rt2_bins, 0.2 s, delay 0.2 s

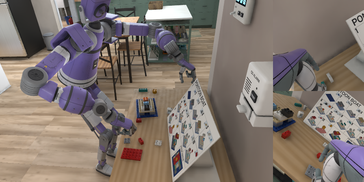R 405 -336 45, 0 0 -100, 92 38 0, 12, tips 17 28 106, 18 66 108, 6 43 74, -10 40 66. L 628 82 169, 3 -19 -98, -99 -16 0, 26, tips 15 -18 124, 15 -75 125, 7 -43 74, -10 -40 66. Base. Camera 789 -979 761, -37 77 -52, 92 39 -7

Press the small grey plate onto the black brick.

0 128 127 117 128 128 128 225 128 128 128 128 128 128 128 128 128 128 128 128 128 128 128 128 128 128 186 128 128 128 128 128 128 128 128 128 128 128 128 128 128 128
